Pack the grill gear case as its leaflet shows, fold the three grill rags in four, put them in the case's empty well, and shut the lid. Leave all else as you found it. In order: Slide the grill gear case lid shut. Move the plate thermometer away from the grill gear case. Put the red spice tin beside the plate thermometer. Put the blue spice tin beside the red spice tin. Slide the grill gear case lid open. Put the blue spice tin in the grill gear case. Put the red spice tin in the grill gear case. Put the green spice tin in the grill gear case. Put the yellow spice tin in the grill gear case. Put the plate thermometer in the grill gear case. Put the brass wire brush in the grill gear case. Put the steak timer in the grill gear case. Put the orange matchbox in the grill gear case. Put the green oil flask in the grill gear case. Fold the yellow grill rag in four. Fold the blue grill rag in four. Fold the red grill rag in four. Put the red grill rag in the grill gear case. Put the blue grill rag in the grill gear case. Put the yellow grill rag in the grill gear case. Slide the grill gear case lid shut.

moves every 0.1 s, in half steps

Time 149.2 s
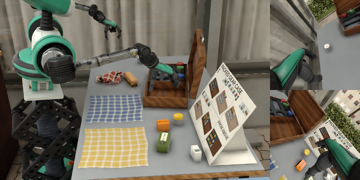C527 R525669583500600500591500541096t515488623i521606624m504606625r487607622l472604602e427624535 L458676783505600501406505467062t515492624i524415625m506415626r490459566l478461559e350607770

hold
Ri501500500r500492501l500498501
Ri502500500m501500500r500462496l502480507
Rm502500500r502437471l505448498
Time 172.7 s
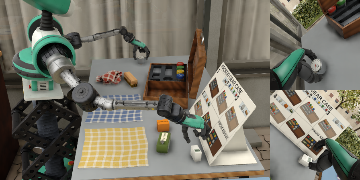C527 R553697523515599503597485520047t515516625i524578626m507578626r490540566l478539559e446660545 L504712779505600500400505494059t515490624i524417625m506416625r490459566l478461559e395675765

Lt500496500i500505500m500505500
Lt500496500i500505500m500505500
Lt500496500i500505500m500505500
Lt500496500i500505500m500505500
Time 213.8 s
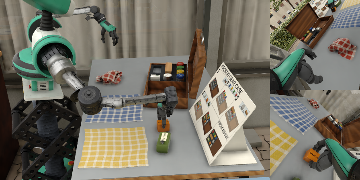C527 R524713576500600500489500599035t515520624i524571626m506571626r490540566l478540559e449666550 L453677760500600500415500552070t515496624i524411626m507411625r490460566l478461559e351639778

Rt500507499i500497499m500498499r500500499l501500499
Rt501514497i499495498m500495498r500500497l501500497
Rt501518496i499492498m500493497
Rr500500497
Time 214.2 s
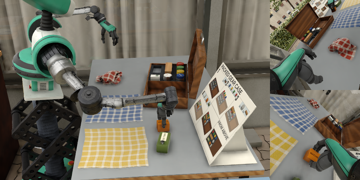C527 R524713576500600500489500599033t515522624i523571625m507571625r490540563l479540557e449666550 L453677760500600500415500552070t515496624i524411626m507411625r490460566l478461559e351639778

Ri499491498m499491497r500500497l500500498
Rl500500498
Rr500500497l500500498
R500496500t502517496m500492498r500500497l501501498
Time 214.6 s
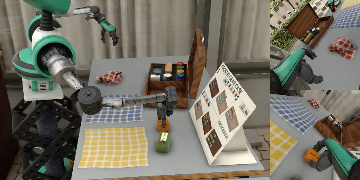C527 R524713576500600500489500599033t515522624i523570625m506570625r490540560l479540554e449666550 L453677760500600500415500552070t515496624i524411626m507411625r490460566l478461559e351639778

R500484500
R500468500r500501497l500501498
R500450500
R499438502
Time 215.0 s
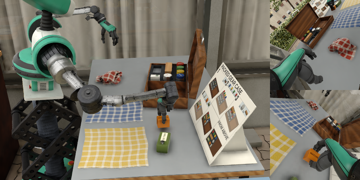C527 R524705576500600500489500599033t515522624i523570625m506570625r490541557l479541552e449665550 L453677760500600500415500552070t515496624i524411626m507411625r490460566l478461559e351639778

R499432504500502500500t501517496r499501499l500501499
R498432510500504500500
R497434525500510500500
R496440539500516500500r500502499l500500499e494480487
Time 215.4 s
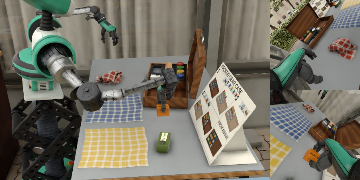C527 R524692580500600500494500600033t515522624i523570625m506570625r490542556l478542551e449661548 L453677760500600500415500552070t515496624i524411626m507411625r490460566l478461559e351639778

R494456551500522500500
R494472562502526501500
R493484572502530501500
R495490577502534501500
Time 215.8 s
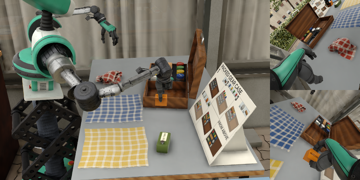C527 R523687593500600500514500599033t515522624i523570625m506570625r490543556l478542551e447659546 L453677760500600500415500552070t515496624i524411626m507411625r490460566l478461559e351639778

R494492581500534500500
R494492585501536498500
R494492587503536499500
R494494587502536501500
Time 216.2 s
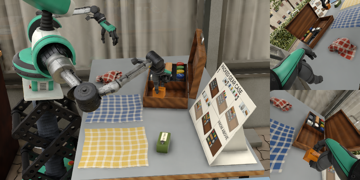C527 R522685610500600500538500592033t515522624i523570625m506570625r490543556l478542551e447660546 L453677760500600500415500552070t515496624i524411626m507411625r490460566l478461559e351639778

R494492585502536501500
R492492585501536498500
R494494579501534498500
R495494573500532500500
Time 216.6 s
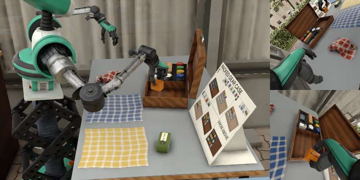C527 R521684627500600499560500580033t515522624i523570625m506570625r490543556l478542551e451663551 L453677760500600500415500552070t515496624i524411626m507411625r490460566l478461559e351639778

R496494569502530501500
R497496567502528501500
R497498565500528500500
R499496566500528500500
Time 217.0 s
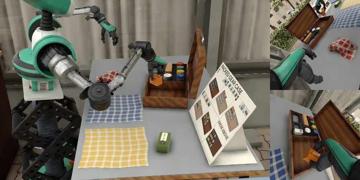C527 R520684641500600499575501566033t515522624i523570625m506570625r490543556l478542551e457667559 L453677760500600500415500552070t515496624i524411626m507411625r490460566l478461559e351639778

R499496566501528498500
R499498566501528498500
R502498565500528500500
R504498565500528500500
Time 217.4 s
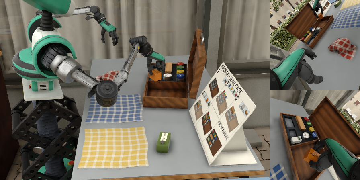C527 R521683654500600500587500550033t515522624i523570625m506570625r490543556l478542551e464670571 L453677760500600500415500552070t515496624i524411626m507411625r490460566l478461559e351639778

R504500565500528500500
R504502565500528500500
R504500570500530500500
R505500574500532500500
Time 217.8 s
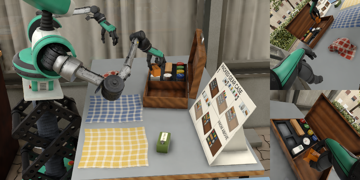C527 R522684668499600500595501531033t515522624i523570625m506570625r490543556l478542551e469671587 L453677760500600500415500552070t515496624i524411626m507411625r490460566l478461559e351639778

R505502579501534498500
R506502581501536498500
R506502581500536500500
R505502579500534500500e505472596
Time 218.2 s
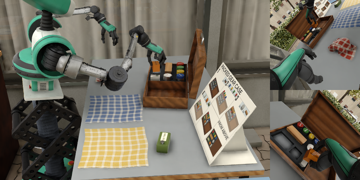C527 R523684685499600500600501506033t515522624i523570625m506570625r490543556l478542551e471669606 L453677760500600500415500552070t515496624i524411626m507411625r490460566l478461559e351639778

R504504572498530499500e503466580
R503508561501526498500e501464566
R503520544501520498500e495480547
R502532529500514500500
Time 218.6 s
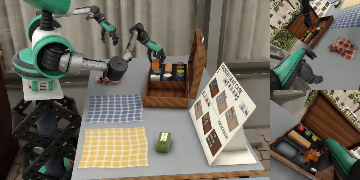C527 R524687696500600499599500488033t515522624i523570625m506570625r490543556l478542551e471663621 L453677761500600500415500552070t515496624i524411626m507411625r490460566l478461559e351638778

R501542513500506500500
R502544505
R500538500
R500528500
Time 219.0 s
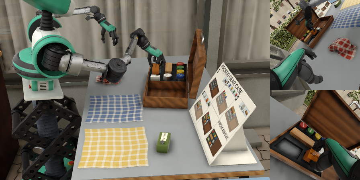C527 R524696697500600499599500487033t515522624i523570625m506570625r490543556l478542551e470666623 L453677760500600500415500552070t515496624i524411626m507411625r490460566l478461559e351638778

R499516497
hold
R500500500
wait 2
R500502500
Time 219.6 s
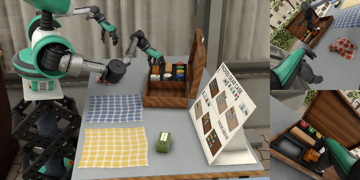C527 R525697697500600500599500487033t515522624i523570625m506570625r490543556l478542551e469667622 L453677760500600500415500552070t515496624i524411626m507411625r490460566l478461559e351638778

R501508498
R501510498
R499510497
R498510499
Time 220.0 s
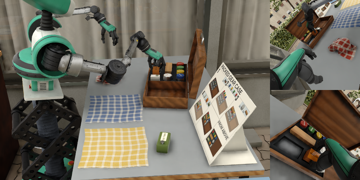C527 R525699697500600500599500487033t515522624i523570625m506570625r490543556l478542551e469668622 L453677760500600500415500552070t515496624i524411626m507411625r490460566l478461559e351638778

R498510499
R500508500t500517496i500492499
R500508500
R500508500
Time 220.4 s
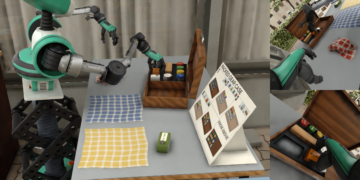C527 R525701697500600499599500487033t515522624i524570625m506570625r490543556l478542551e469668622 L453677760500600500415500552070t515496624i524411626m507411625r490460566l478461559e351638778

R500508500
R500508500
R500508500
R500506500
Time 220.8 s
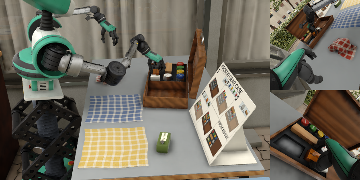C527 R525703697500600500599500487033t514522624i524570626m506571625r490543556l478542551e468669622 L453677760500600500415500552070t515496624i524411626m507411625r490460566l478461559e351638778

R498506499
R498508499
R501508498
R501506498
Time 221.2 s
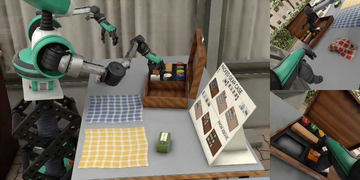C527 R525704697500600500599500487033t514522624i524570625m506570625r490543556l478542551e468670622 L453677760500600500415500552070t515496624i524411626m507411625r490460566l478461559e351638778

Rt502517496
R500500500
hold
hold
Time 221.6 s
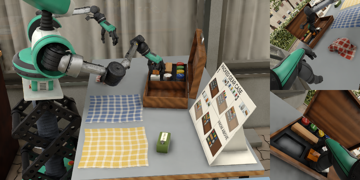C527 R525704697500600500599500487033t515522624i524570625m506570625r490543556l478542551e468670622 L453677760500600500415500552070t515496624i524411626m507411625r490460566l478461559e351638778

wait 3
R501500498t502513497i499494498m500494498
Rt501504499i500498499m500498499
Rt500499500i500501500m500501500
Ri500501500
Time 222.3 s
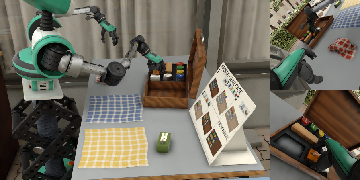C527 R525704697500600500599500487036t515521624i524571625m507571625r490543556l478542551e468670621 L453677760500600500415500552070t515496624i524411626m507411625r490460566l478461559e351638778

Rt500499500i500502500m500502500
Rt500498500i500503500m500503500
Rt500496500i500504500m500504500
hold
Rt500499500i500503500r500498504l501499504
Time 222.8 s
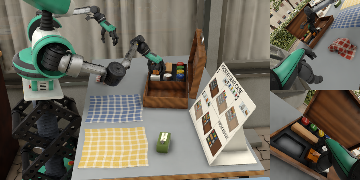C527 R525704697500600499599500487043t515517624i524575625m507575625r490543556l478542551e468670621 L453677760500600500415500552070t515496624i524411626m507411625r490460566l478461559e351638778

Ri500501500r500499503l500499503
Rr500498507l501498506
Rr500500504l500499503
Rr500500504l500500503
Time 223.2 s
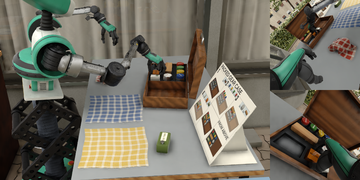C527 R525704697500600500599500487044t515518624i524576625m507576625r490541562l478540556e468670621 L453677760500600500415500552070t515496624i524411626m507411625r490460566l478461559e351638778

Rr500500502l500500502
Rr500500502
R500496500
R500484500r500500502l501500501
R500470500r500499501
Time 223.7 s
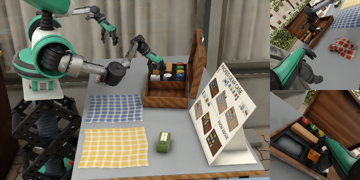C527 R525703697500600499599500487044t515518624i524576625m507576625r490541565l478540558e468669622 L453677760500600500415500552070t515496624i524411626m507411625r490460566l478461559e351638778

R500460500r500499501
R498454499t500499500m500501500r500499501l500499501
R498452493
R499456485t500498500i499501500m500502500
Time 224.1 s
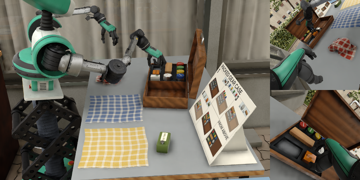C527 R524695696500600500599500487044t515517624i524576625m507577625r490540566l479539559e470666622 L453677760500600500415500552070t515496624i524411626m507411625r490460566l478461559e351638778

R500464466
R497476445500502500500t500497500i500503500m500503500
R495486420
R495492404501502498500i500503500e505516410
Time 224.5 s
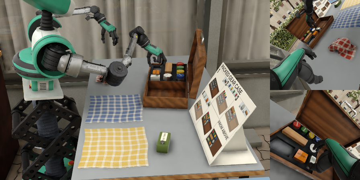C527 R524689686501600500599499486049t515515624i524579625m507579625r490540566l478539560e471667613 L453677761500600500415500552070t515496624i524411626m507411625r490460566l478461559e351638778

R496496394t500497500i500503500m500503500e500514402
R495498392498502499500m500502500e494512402
R493498391t500496500i500504500m500504500e486510403
R493496393500502500500t500498500i500502500m500502500e482508404
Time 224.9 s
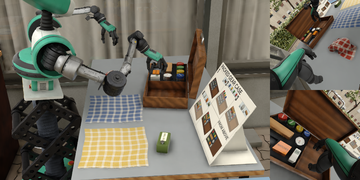C527 R523688664502600500599498485055t515512624i524582625m507582625r490540566l478539560e470670593 L453677760500600500415500552070t515496624i524411626m507411625r490460566l478461559e351638778

R496496396500502500500t500496500i500504500m500504500e477502406
R495498402t500498500i500502500m500502500
R497498409498502499500t500496500i500503500m500503500
R496500413t500498500
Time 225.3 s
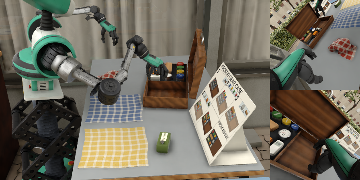C527 R522688644503600500599497484062t515509624i524585625m507585625r490540566l478539560e465670575 L453677760500600500415500552070t515496624i524411626m507411625r490460566l478461559e351638778

R497500416t500497500i500503500m500503500
R497500416500502500500i500502500
R499500416t500498500i500502500
R499502416m500501500e457466427
